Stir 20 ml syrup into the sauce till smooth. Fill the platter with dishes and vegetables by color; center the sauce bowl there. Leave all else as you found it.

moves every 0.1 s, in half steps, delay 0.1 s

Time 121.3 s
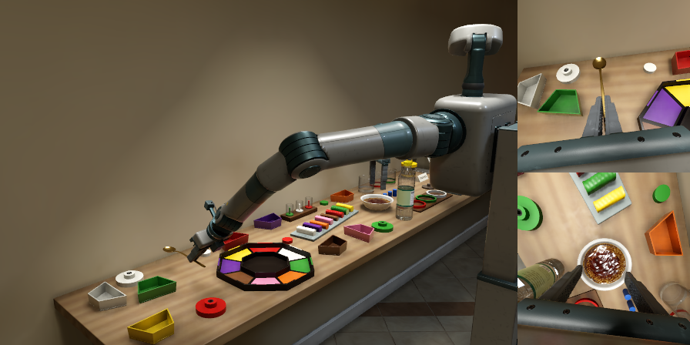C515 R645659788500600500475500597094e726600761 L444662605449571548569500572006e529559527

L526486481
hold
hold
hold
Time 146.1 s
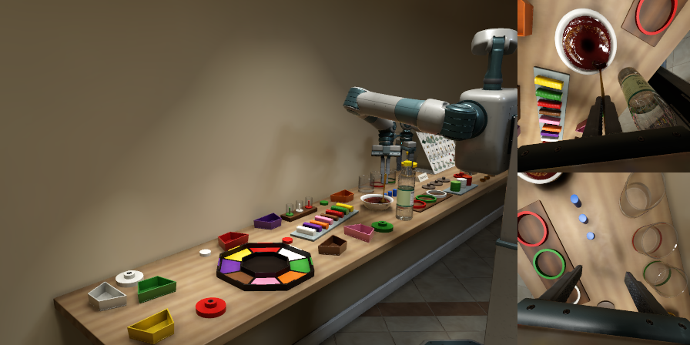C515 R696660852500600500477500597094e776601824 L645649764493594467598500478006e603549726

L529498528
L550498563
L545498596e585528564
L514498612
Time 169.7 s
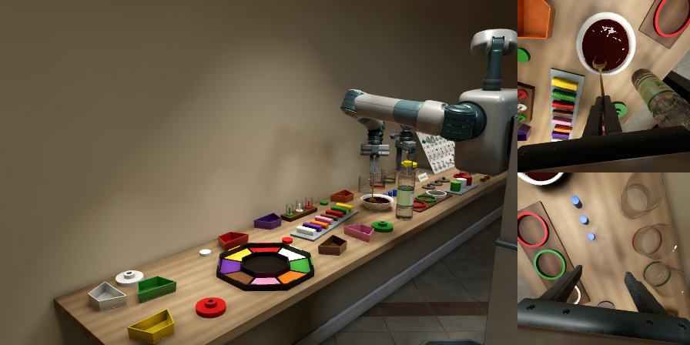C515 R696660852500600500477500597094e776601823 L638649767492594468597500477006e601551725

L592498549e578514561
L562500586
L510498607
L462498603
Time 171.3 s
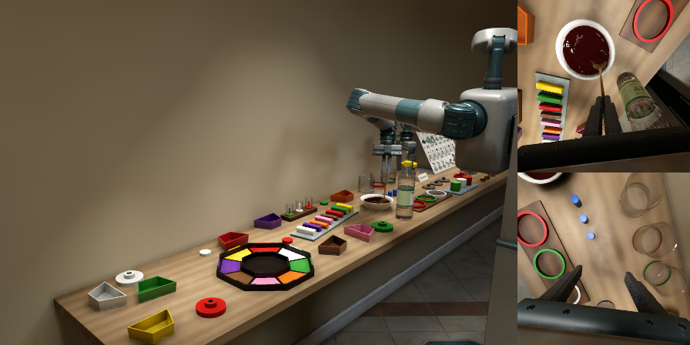C515 R696660852500600500477500597094e776600823 L651649773492594466597500478006e612553733

Re496500501 L438498587e535528524
L399498548e496516498
L389496486
L408498434
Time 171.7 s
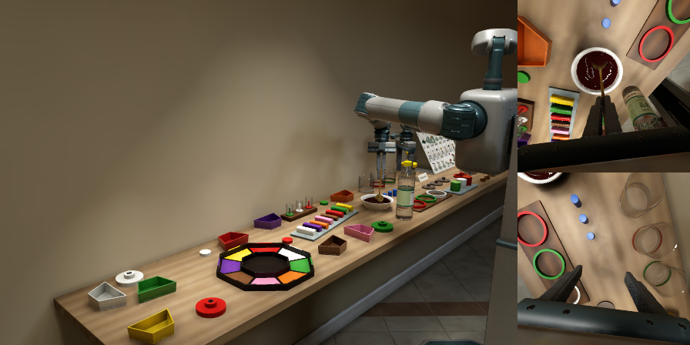C515 R696660852500600500477500597094e776600823 L642649787493594466597499478006e613556734

L458498404
L507496402e445480456
L552496429e486484488
L572496463496498498500e517492512
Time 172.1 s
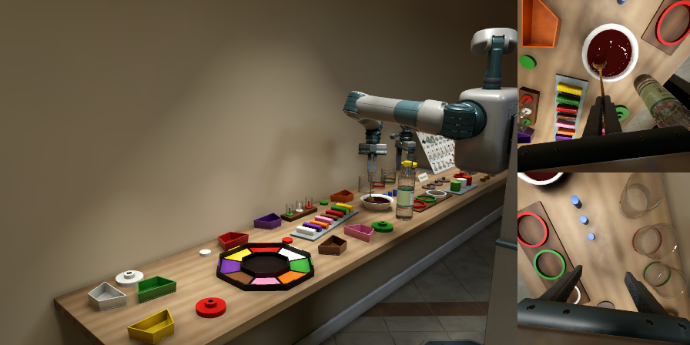C515 R696660851500600500477500597094e776600823 L634649774493594468597500478006e602553726

L558498494491486492500e519518516
L525496514488470484500e511532512
L499494526486456478500e500546503
L487492532485448474500
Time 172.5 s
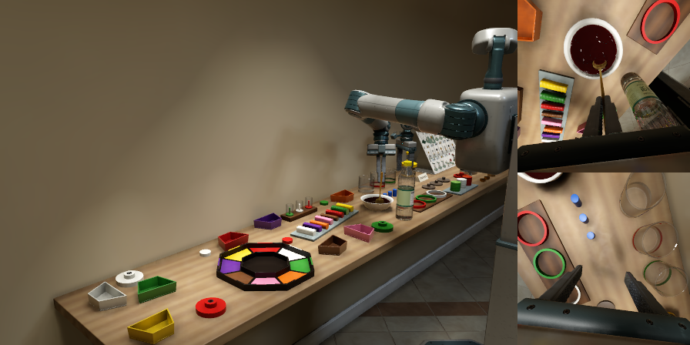C515 R697660852500600500477500597094e776600823 L643649771498593463599496484006e604553728

L486490535484446472500
L488488537482444473500
L491488532482444476500
L494488525480442477500e507548502
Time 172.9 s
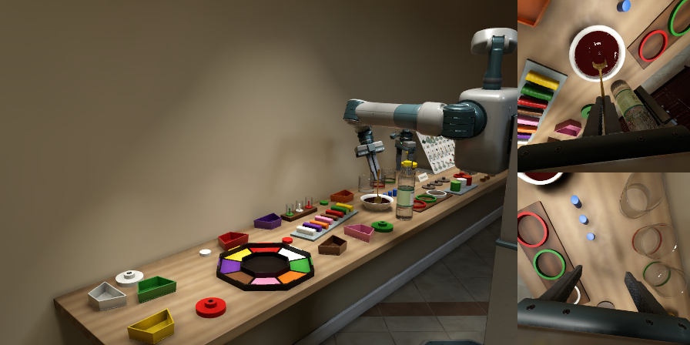C515 R696660852500600500477500597094e776600823 L641647778528586457596479520006e604564727

L495488516480442480500
L493488510481442482500
L495488506480440483500
L495486506481442484500
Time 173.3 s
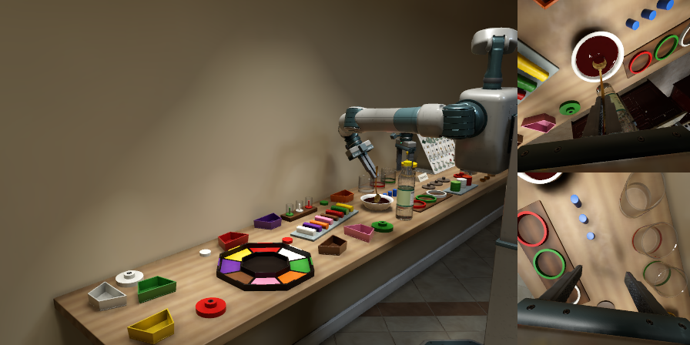C515 R696660852500600500477500597094e776600823 L640646782552576461580473553006e601571725

L496484505484452485500
L495482504487466490500e489512488
L498480501
L500478497
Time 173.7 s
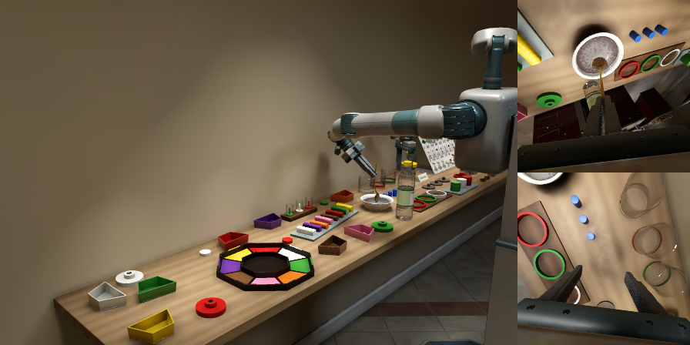C515 R696660852500600500477500597094e776600823 L639644783567568470561474575006e597573721

L502478496500498500500
L502476496
L500476497
L500478497
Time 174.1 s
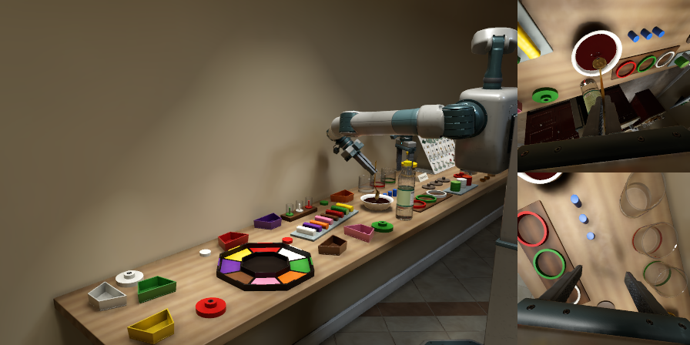C515 R696660852500600500477500597094e776600823 L639640783567568471559474576006e596571720

L499484496
L501490494
hold
hold
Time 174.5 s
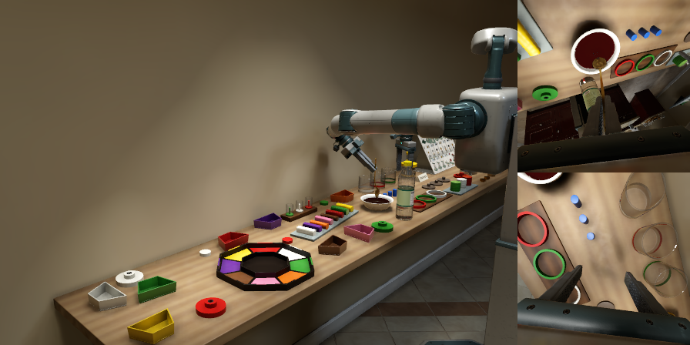C515 R696660852500600500477500597094e776600823 L639638783567568471559474576006e596570720

hold
hold
hold
hold
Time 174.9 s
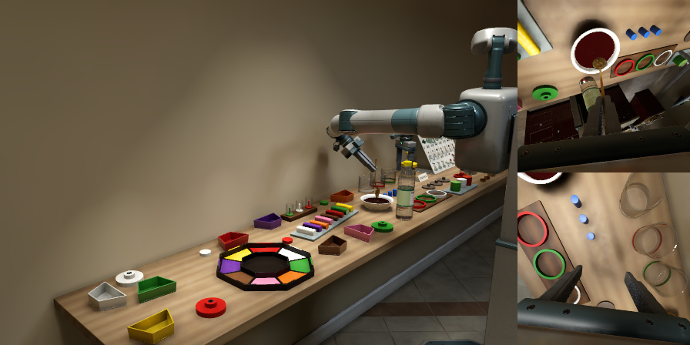C515 R696660852500600500477500597094e776600823 L639638783567568471559474576006e596570720

hold
hold
hold
hold
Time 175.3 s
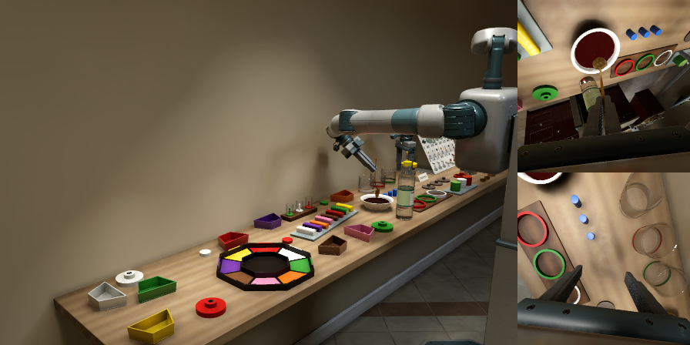C515 R696660852500600500477500597094e776600823 L639638783567568471559474576006e596570720

hold
hold
L501498494503502500500
L498502484514514502500
